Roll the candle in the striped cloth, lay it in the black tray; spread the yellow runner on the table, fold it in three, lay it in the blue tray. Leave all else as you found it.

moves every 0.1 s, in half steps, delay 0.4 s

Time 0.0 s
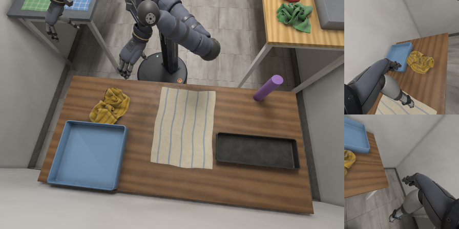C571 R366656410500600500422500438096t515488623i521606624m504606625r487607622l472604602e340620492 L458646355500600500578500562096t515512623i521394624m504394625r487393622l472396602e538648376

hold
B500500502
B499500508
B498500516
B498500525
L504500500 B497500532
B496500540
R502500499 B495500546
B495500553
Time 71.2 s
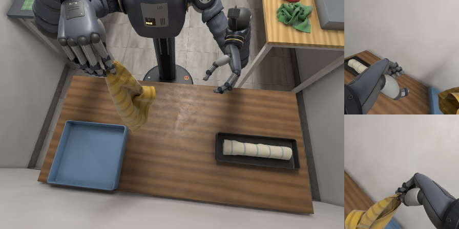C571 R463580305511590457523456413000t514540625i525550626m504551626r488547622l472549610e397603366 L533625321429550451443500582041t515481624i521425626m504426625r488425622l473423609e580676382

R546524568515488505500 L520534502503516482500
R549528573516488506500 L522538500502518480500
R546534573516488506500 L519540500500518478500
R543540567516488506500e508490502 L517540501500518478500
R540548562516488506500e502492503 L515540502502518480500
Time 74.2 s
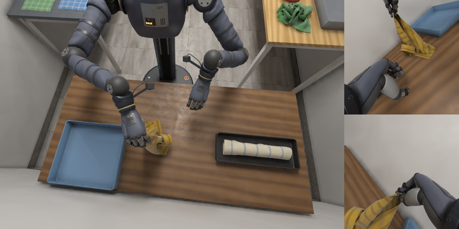C571 R473658272516589458532455416000t514540625i525550626m504551626r488547622l472549610e395644361 L518685331491600499535504594040t515481624i521426626m504426625r488425622l473423609e584684393

R484572453500508500500 L457518506501506494500
R486564459500508500500 L463516505501504494500
R491546470500506500500 L473512506500502496500
R495530482 L482506505499502498500
R497512492 L492502503
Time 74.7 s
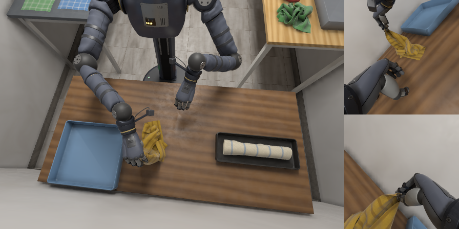C571 R468679257513589456525454415000t514540625i525550626m504551626r488547622l472549610e403653360 L505691333498600500541501591039t515480624i521427626m504427625r488426622l473424609e575687387

hold
hold
hold
R500490500 L494502494
R499480498497500499500 L487506487500498500500
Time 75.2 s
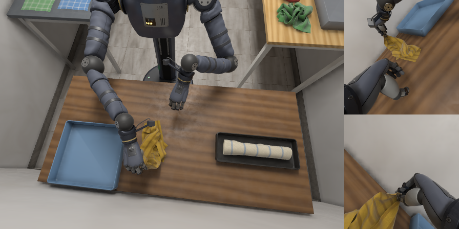C571 R466687252512589456523454414000t514540625i525550626m504551626r488547622l472549610e408655360 L501693333500600500543500590039t515480624i521427626m504427625r488426622l473424609e572688386

R499464498494500499500 L475510476500494500500
R496450498492500498500 L466516465500490500500
R496436498489500498500 L456518457498488501500
R494430499489502498500 L450520451497486499500
R496428498489500498500 L451522448499486498500
R496430498490500495500 L452522450498486501500
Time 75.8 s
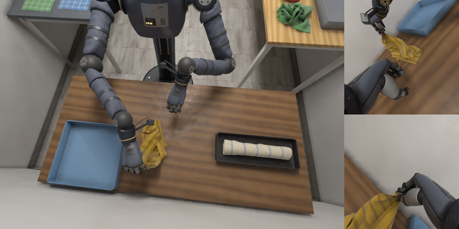C571 R466679252512587453523451416000t514540625i525550626m504551626r488547622l472549610e406652360 L496695328500600500539500592039t515480624i521427626m504427625r488426622l473424609e566689383

R496434498491500496500 L455520455498488501500
R499444498492500498500 L461516461498490501500
R499458498493500497500 L473512472498492501500
R500474500494500499500 L484508482
L492504491500498500500
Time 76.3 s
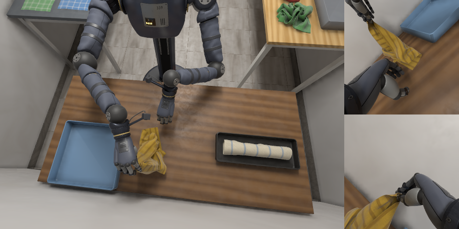C571 R465661251515582444521442421000t514540625i525550626m504551626r488547622l472549610e403646359 L483701315500600500527500596039t515480624i521427626m504427625r488426622l473424609e552689376

R500496500
hold
L501498502
hold
hold
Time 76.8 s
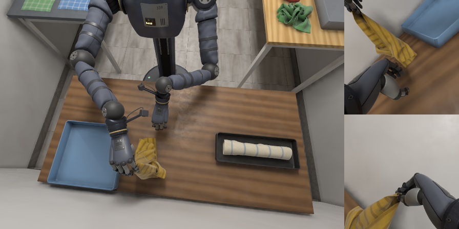C571 R465654250515579441520439423000t514540625i525550626m504551626r488547622l472549610e402644359 L479703310500600500523500597039t515480624i521427626m504427625r488426622l473424609e546688374

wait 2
L494504487494500502500t500497500i500502500r500501500l500501500
L489506471489500502500t500493499i500504499m500501500
L480512451482502505500t500498499i500502499r500501500
L474514433475504506500t500502500i500499500
L472518426474504507500t500503501
